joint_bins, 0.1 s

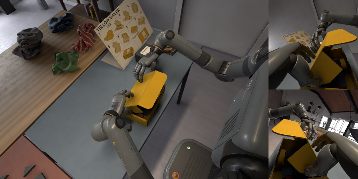R joints 16 24 -1 106 88 -86 -35, 513 -111 121, -17 53 -83, 38 81 44, 59, tips 17 8 124, 27 85 125, 6 83 125, -15 79 121. L joints 11 25 -11 116 77 -71 -23, 502 53 119, -9 -53 -84, -51 75 -42, 59, tips 15 -8 124, 27 -84 125, 6 -82 125, -15 -76 121. Torso joints 662. Base. Camera 230 311 794, 37 -41 -83, -83 -55 -10

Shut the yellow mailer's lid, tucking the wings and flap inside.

132 130 127 125 129 124 138 153 128 128 128 128 128 128 128 128 128 128 128 128 131 129 128 125 131 123 136 146 128 128 128 128 128 128 128 128 128 128 128 128 128 128 128 128
